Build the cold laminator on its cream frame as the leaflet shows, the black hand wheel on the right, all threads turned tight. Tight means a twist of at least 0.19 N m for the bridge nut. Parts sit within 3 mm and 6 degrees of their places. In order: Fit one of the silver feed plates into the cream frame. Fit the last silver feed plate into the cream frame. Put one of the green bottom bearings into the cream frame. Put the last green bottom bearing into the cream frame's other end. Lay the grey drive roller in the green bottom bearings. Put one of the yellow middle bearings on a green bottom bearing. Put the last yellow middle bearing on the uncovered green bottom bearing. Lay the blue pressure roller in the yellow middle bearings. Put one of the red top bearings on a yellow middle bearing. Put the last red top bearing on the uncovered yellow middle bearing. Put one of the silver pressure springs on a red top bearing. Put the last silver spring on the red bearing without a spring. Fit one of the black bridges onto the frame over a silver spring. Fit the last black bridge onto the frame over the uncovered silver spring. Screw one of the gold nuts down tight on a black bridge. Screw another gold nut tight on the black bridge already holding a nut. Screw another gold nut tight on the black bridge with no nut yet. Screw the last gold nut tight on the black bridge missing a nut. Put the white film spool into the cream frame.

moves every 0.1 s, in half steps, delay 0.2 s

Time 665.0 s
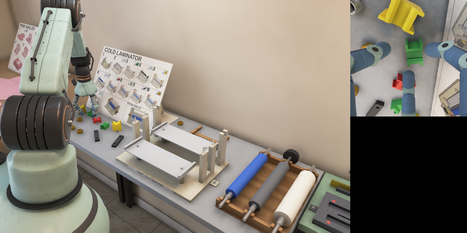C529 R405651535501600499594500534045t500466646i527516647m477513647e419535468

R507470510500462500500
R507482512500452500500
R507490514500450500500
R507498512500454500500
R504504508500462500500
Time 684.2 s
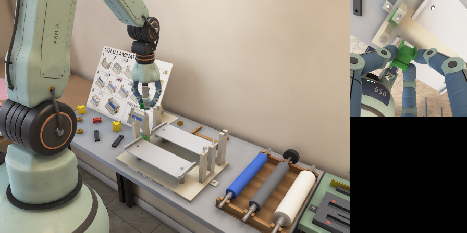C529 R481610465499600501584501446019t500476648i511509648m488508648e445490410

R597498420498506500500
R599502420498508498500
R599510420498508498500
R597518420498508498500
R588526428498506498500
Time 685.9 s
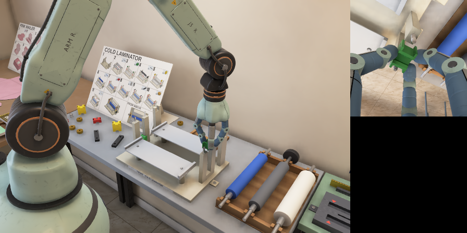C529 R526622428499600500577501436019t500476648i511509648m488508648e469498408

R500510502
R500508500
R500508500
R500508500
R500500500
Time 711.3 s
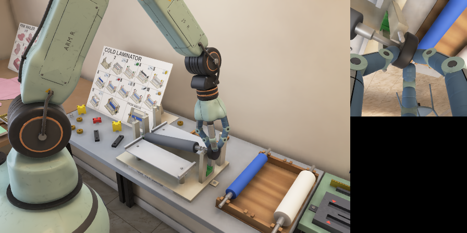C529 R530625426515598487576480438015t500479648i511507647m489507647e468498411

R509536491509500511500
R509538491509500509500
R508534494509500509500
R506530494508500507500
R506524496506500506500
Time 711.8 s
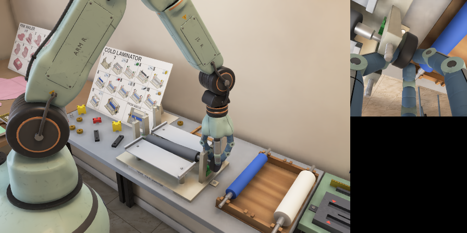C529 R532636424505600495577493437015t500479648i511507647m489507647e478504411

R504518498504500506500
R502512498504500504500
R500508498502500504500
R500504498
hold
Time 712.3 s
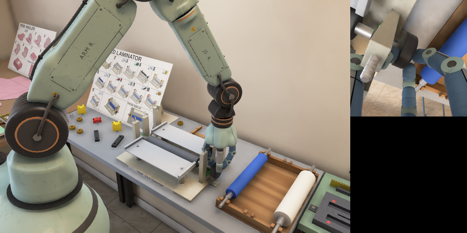C529 R532641423500600499577499437015t500479648i511507647m489507647e483508411

hold
Rt500492500i504502500m496502500
Rt500492498i506503499m494503499
Rt500493497
R500500500t500492499i504503500m496503500
R500502500t500497501i501500501m499500501
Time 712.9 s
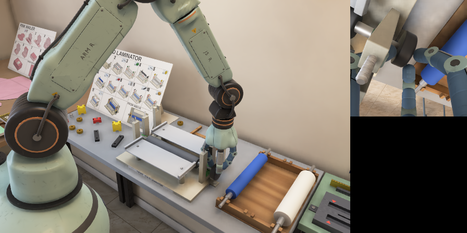C529 R533641423500600499577500437026t500472646i515509646m485509646e483508411

Rt500501501i499499500m501499500
hold
Rt500503500
hold
hold
hold
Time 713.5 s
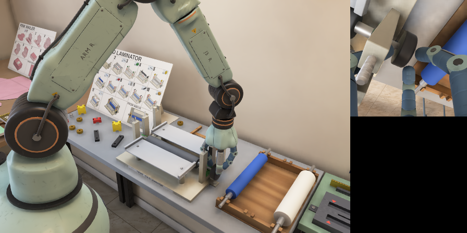C529 R533641423500600499577500437027t500472647i516509647m485509646e483508411

R500488500
R500472500
R500450500
R498432502500498500500
R491420509500494500500
R481414517500486500500
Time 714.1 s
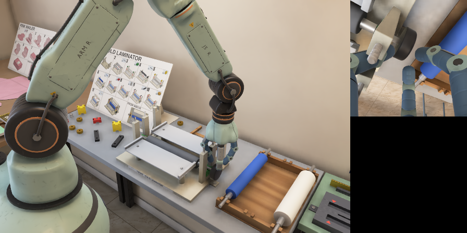C529 R533633423500600499577500437027t500472647i516509647m485509646e477503409

R466418532500476500500
R451426547500464502500
R434438562500452502500
R422452571500444502500
R415466579500438502500
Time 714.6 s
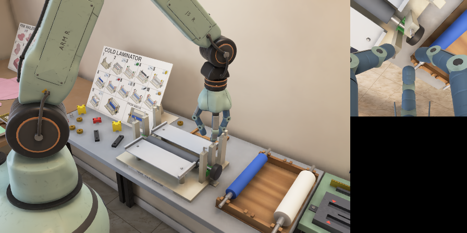C529 R524611432500600499590499456026t500472647i516509647m485509646e459493407

R411478582500436502500
R409490584500434502500
R409500586500434502500
R407508586500432502500
R409514586502432502500
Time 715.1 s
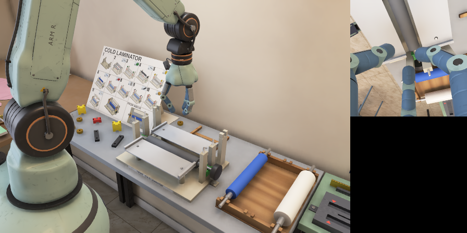C529 R500604453501600499599500514026t500472647i516509647m485509646e447490408

R409520586502432502500
R409526584500436502500
R411532582500436502500
R411536582502436504500
R413542580502438504500
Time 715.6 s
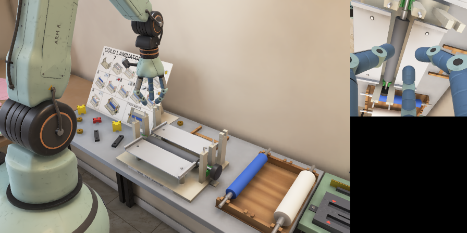C529 R473610478501600498567501574026t500472647i516509647m485509646e445492417

R415548579500438502500
R419556577500440502500
R421564575502442502500
R428570565502448502500
R439574556502456502500
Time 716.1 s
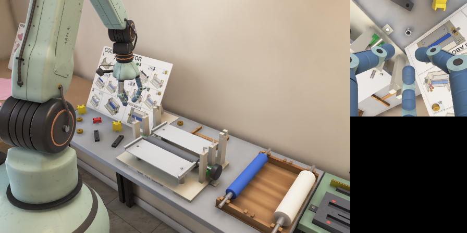C529 R452622497500600498522502598026t500472647i516509647m485509646e441501437

R456572541502470502500
R474564526502480502500
R487548513
R496532504502496500500
R498516500
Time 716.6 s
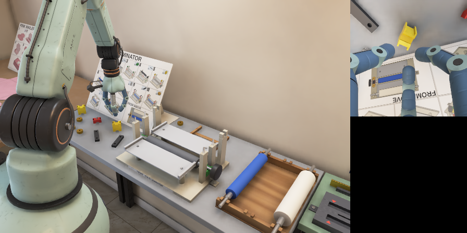C529 R440640508500600499490501599026t500472647i516509647m485509646e438513451

R500506498500500500500
hold
hold
Rt500493500i503501500m497501500
hold
Rt500494500
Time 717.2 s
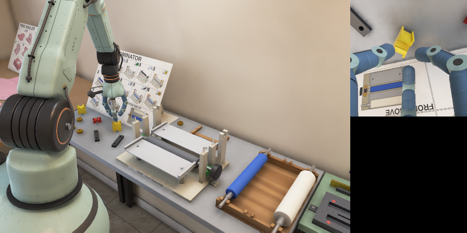C529 R439643508500600499489501599027t500471647i516509646m485509646e438514452

Ri501501500m499501500
hold
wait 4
R500508500500498500500
R498520500500496500500
R500530500500496500500
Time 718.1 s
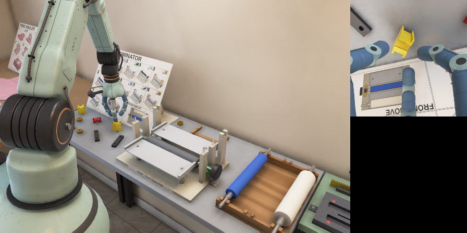C529 R439643508500600499489501599035t500464647i518510647m482510646e438514453

R500536500500496500500
R500532500
R500522500
R500510500
hold
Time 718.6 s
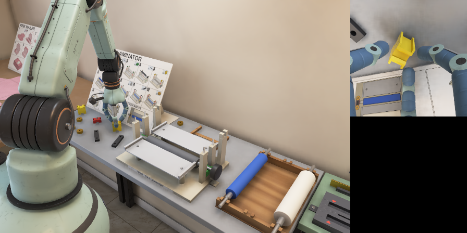C529 R439651508500600499486501599036t500464647i518510647m482510646e439519457

R500500500
hold
Rt500507501i496498501m504498501
Rt500506501
Rt500506501
Rt500508500i496497500m504497500
Rt500509499i495497499m505497499
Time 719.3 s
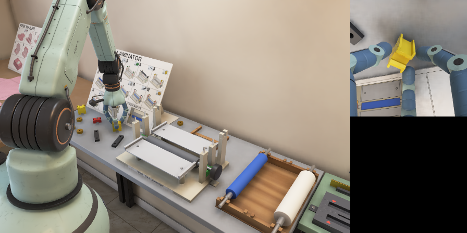C529 R439651508500600499486501599028t500470648i515509648m485509647e439519457

Rt500509498
Rt500511497i494496498m506496498
Rt500513496m506495498
Rt500514495i494493497m506493497
Rt500514494i494491496m505490496
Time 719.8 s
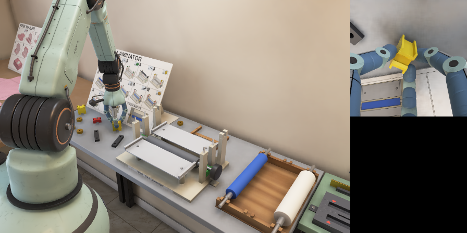C529 R439651508500600499486501599020t500476648i512509648m488509648e439519457

Rt500514494i495490496
hold
hold
R500490500
R502474498
R504456496500496500500
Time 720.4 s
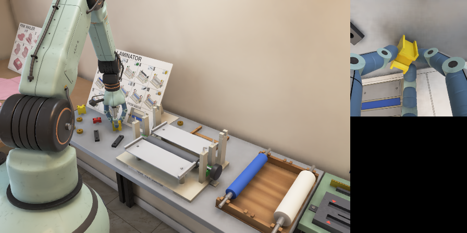C529 R439651508500600499486501599019t500477648i512509648m488509648e439518456

R507442492500494500500
R515424483500488500500
R524412472500482500500
R536408460500474500500
R543410449498468500500
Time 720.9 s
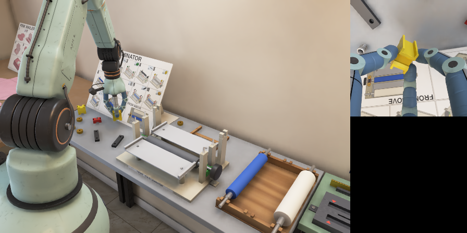C529 R443633505500600500477500597019t500477648i512509648m488509648e439507445

R552418439498462500500
R556432434498456500500
R560448430498454500500
R558464432498456500500
R550486441500462498500
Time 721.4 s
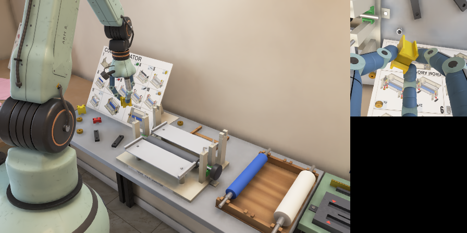C529 R458612486499600500440500580019t500477648i512509648m488509648e442494423

R541506453500468498500
R530522466498478498500
R521532477498486500500
R511532487498492500500
R504524496
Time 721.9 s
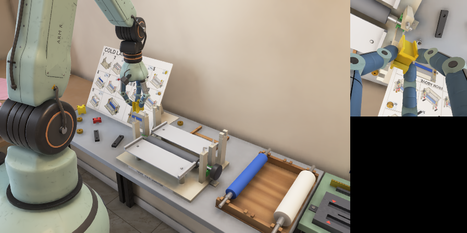C529 R467615476499600500424500565019t500477648i512509648m488509648e444492418

R500514500
hold
hold
hold
R500502500502500500500
R500506498504500504500
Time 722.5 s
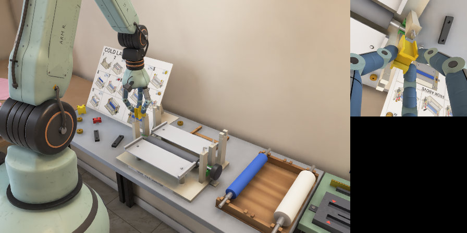C529 R467618476500600499423500564019t500477648i512509648m488509648e445493420

R502508498504500504500
R502506500
R500506500
R498506500
R500508500
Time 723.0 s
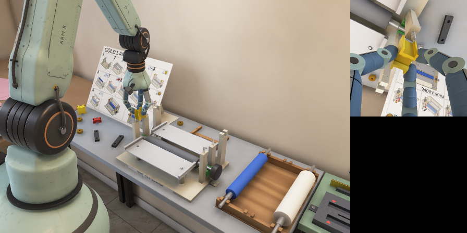C529 R467620475498600501423498564019t500477648i512509648m488509648e446493420

R500508500
R500500500
hold
hold
hold
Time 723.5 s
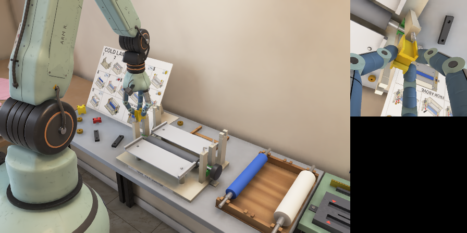C529 R467620476498600501423498564019t500477647i512509648m488509648e446494420

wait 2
R500498500
R500494500
R500492500
R500494500
hold
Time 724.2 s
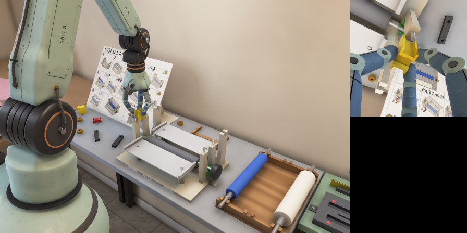C529 R467619475498600501423498564019t500477648i512509648m488509648e445493420

hold
hold
R500502500502498502500
hold
R500506502
R500508502
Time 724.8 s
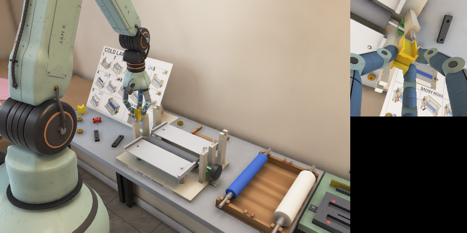C529 R467619475497600502422496563019t500477648i512509648m488509648e446493419

R500510500
R500508498
R500498500
hold
hold
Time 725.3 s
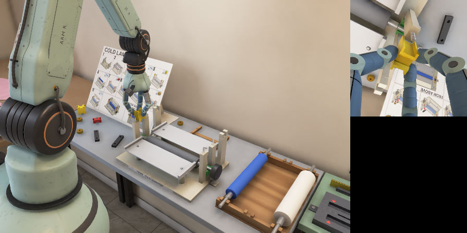C529 R467620476497600502422496563019t500477647i512509648m488509648e446493420

hold
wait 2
R500498500
R500494500
R500494500
R500496500
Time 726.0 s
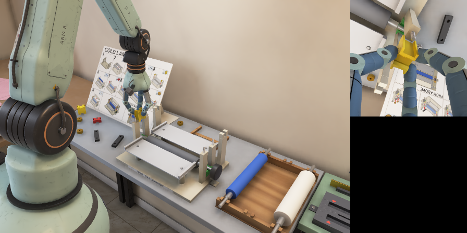C529 R467620476497600502422496563019t500477647i512509648m488509648e446493420

hold
R500498500
hold
hold
hold
R500502500
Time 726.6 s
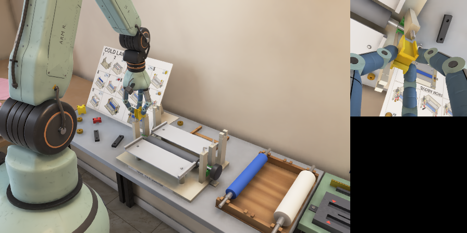C529 R467619476497600502422496563019t500477647i512509648m488509648e446493419

R500504500498502498500
R500506500
R500508500
R500510500
R500508500
R500504500
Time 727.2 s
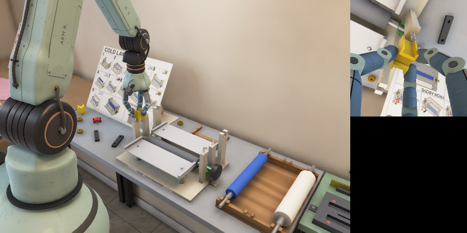C529 R467621476498600501423498564019t500477647i512509648m488509648e446494421

hold
hold
R500508498
R500518500
R500528500
R500536500500500502500
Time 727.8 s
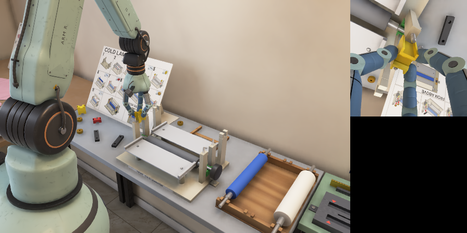C529 R467623475498600501423498564019t500477647i512509648m488509648e447495422

R500544500
R500548500
R500544500
R500536500500500500500
R500526500
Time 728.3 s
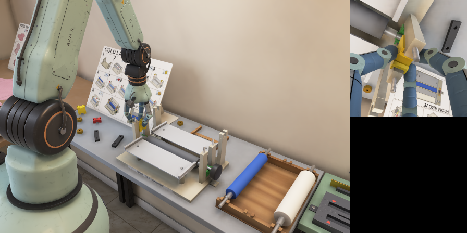C529 R467634476497600501423497564019t500477647i512509648m488509648e451500430

R500516500
R500506500
hold
hold
R500500500t500495499i504502500m496502500
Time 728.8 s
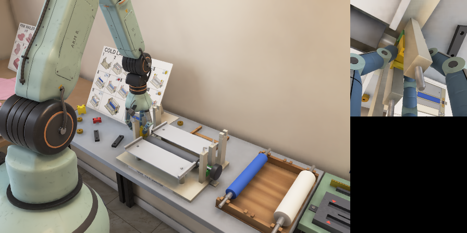C529 R467639475497600501423497564019t500477647i512509648m488509648e452502433

hold
Rt500496498
Rt500495499i504502500m496502500
Rt500492500i502501500m498501500
Rt500492501i501500499m498500499
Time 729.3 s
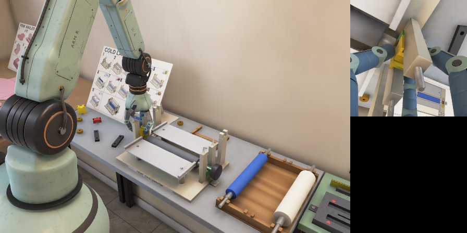C529 R467639475497600501423497564029t500471646i516511648m484511648e452502433

Rt500495501i501499499m499499499
hold
hold
Rt500501500
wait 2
R500488500
R500472500
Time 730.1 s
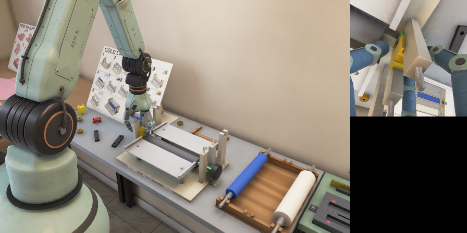C529 R467639475497600501423497564035t500464647i518511647m483511647e452502433

R500452500
R500436500m499500500
R496430504
R489434509498502500500
R477444521498504500500
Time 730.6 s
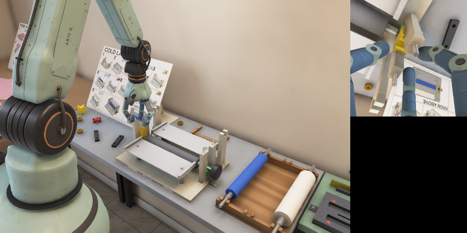C529 R467625476497600501423497564035t500464647i518511647m482511647e447495424

R464456534500508500500
R443472552500510500500
R428486565498514500500
R419500575498516502500
R413510582500516502500
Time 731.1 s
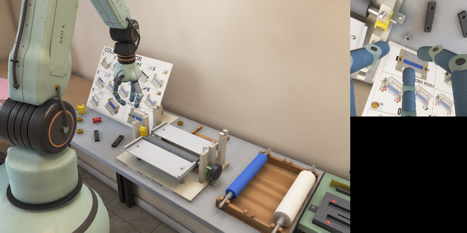C529 R455615487498600500429498570036t500464647i518511647m482511647e442494423

R411520582500516500500
R409526582500518500500
R411532582500518500500
R413536580500516500500
R413540578502516500500
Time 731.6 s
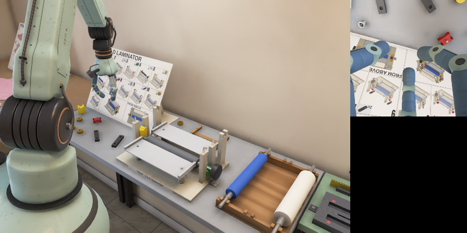C529 R428621511499600499442500581036t500464647i518511647m482511647e434503441

R415542577502516502500
R415544579502516502500
R417546577500516500500
R420546573500516500500
R426546567502514500500
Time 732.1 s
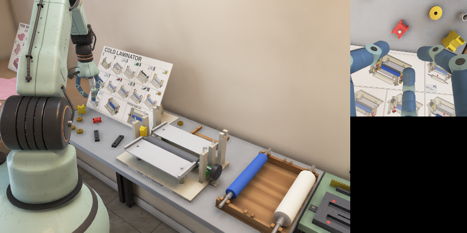C529 R405632532500600498455501589036t500465647i518511647m482511647e422521459

R439540556502512500500
R453534543502510500500
R470526528502506502500
R483518517
R493508508
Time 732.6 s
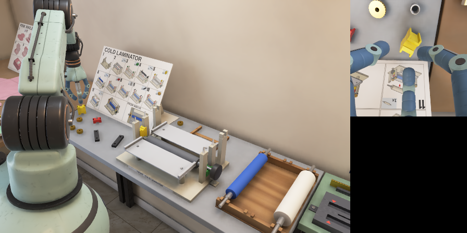C529 R392641544500600498463501593036t500465647i518511647m482511647e412539470

hold
hold
R502500500
hold
hold
R502510502500502498500
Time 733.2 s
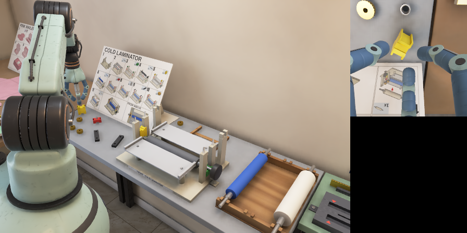C529 R391642545499600499463501593036t500465647i518511647m482511647e412541470

R504522504
R504534504
R504538504
R502532502
R500524500
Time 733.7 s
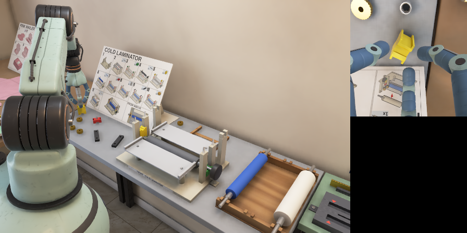C529 R392649545500600499464501593036t500465647i518511647m482511647e412545472

R500512500
hold
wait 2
Rt500506501i497498500m503498500
hold
Rt500507501i497498501m503498501
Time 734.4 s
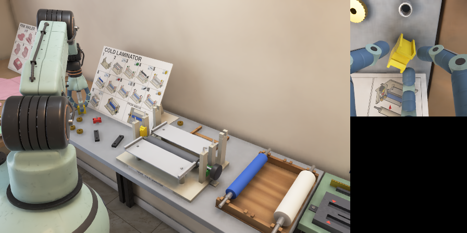C529 R392652545500600499464501593035t500465647i518511647m482511647e412547473

Rt500508499i497498500m503498500
Rt500509499i496497500m504497500
Rt500508499i495497499m505497499
Rt500510498i495496499
Rt500512496i495495498m504495499
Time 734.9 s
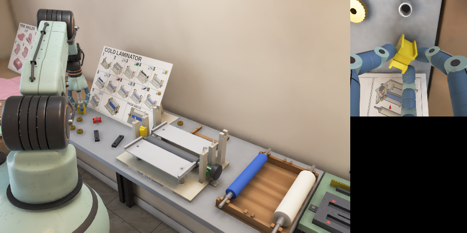C529 R392652545500600499464501593023t500475648i514509648m486509648e412547473

Rt500514495i495493497m504494498
Rt500514494i495490496m505492497
R500502500m505490496
Rt500514494
hold
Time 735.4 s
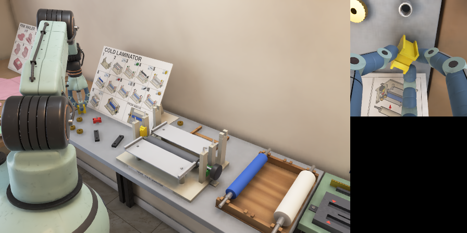C529 R392652545500600499464501593020t500477648i513509648m487510648e412547473

hold
R502488498500502500500
R506472496500504500500
R515456487500508500500
R528444474500516500500
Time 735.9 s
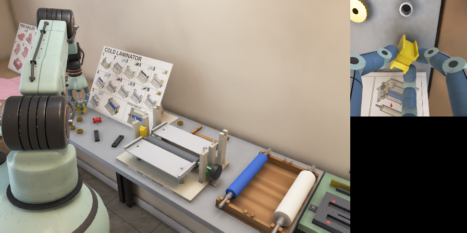C529 R392649545500600499465501594020t500477648i513509648m487509648e412544472

R547436457500526500500
R565434444500536500500
R576438433498542500500
R584442427498546500500
R583448425498548500500
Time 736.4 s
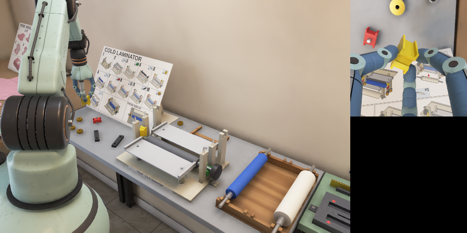C529 R407632533500600500492500600020t500477648i513509648m487509648e421523461

R585452425498550498500
R589456422498550498500
R589462422498550500500
R591464420498552500500
R591466420498552498500
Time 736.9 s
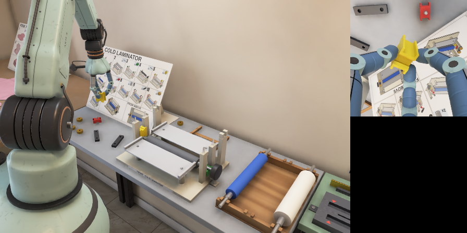C529 R430620511500600500538500593020t500477648i513509648m487509648e434504442

R593468420498552498500
R591472420500550500500
R591474420500552500500
R593476418498552498500
R593478420498552498500
